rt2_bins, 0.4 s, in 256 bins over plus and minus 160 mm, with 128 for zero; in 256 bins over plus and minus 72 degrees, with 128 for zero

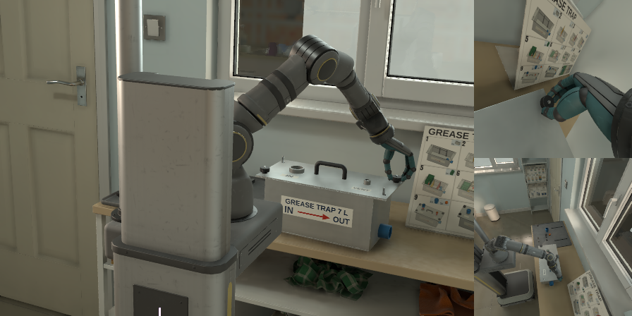R 530 -291 170, 0 1 -100, 41 -91 -1, 20, tips 11 23 104, 18 56 105, 4 55 104. Base. Camera -1175 -561 692, 88 38 -28, 40 -91 3

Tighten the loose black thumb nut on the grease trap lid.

0 128 129 128 128 128 94 198 125 115 132 128 135 130 128 130 129 128 128 128
